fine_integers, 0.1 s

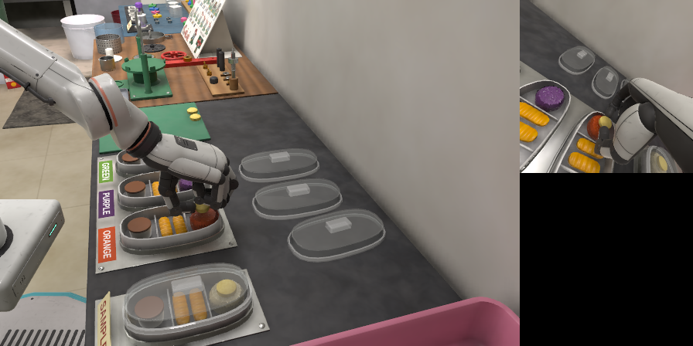R 568 -20 42, 7 2 -100, 96 29 7, 11, tips 25 42 155, 25 86 157, 9 62 94, -14 59 84, -31 58 76. Base. Camera 666 -704 563, 1 84 -54, 100 -1 1
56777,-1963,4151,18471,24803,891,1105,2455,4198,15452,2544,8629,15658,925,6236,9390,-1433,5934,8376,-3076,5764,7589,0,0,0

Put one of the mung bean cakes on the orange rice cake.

56699,-1990,3392,18469,24805,896,740,2455,4398,15352,2589,8345,15551,922,6237,9379,-1457,5963,8350,-2970,5762,7654,-7,12,1
